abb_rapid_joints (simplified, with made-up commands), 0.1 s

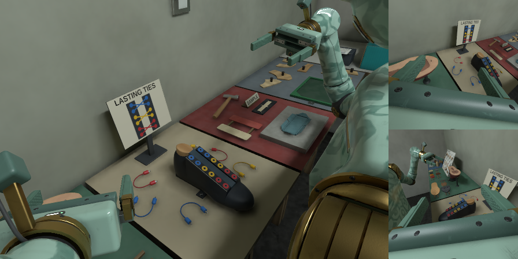R joints 40 44 17 133 -91 92 -47, 395 -194 344, 25 95 -18, 97 -23 9, 110. L joints 6 51 53 137 -109 94 -37, 413 346 285, 75 -55 -37, -60 -80 -2, 110. Torso joints 230. Base. Camera 127 432 549, 55 -63 -55, -77 -64 -3
T_ROB_R: MoveAbsJ [40.5,43.8,16.9,132.5,-91.4,92.0,-47.0], v10, fine, tool0;
T_ROB_R: g_MoveTo 110.0;
T_ROB_L: MoveAbsJ [5.7,50.6,52.7,137.1,-109.4,93.7,-36.8], v10, fine, tool0;
T_ROB_L: g_MoveTo 110.0;
Set_torso [229.9];
Set_base [0.0,0.0,0.0];

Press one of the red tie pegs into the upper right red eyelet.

T_ROB_R: MoveAbsJ [32.3,46.8,16.0,134.3,-98.7,91.9,-47.0], v400, fine, tool0;
T_ROB_L: MoveAbsJ [7.1,61.9,39.7,137.0,-108.8,92.9,-34.4], v600, fine, tool0;
Set_base [0.2,0.1,0.0];
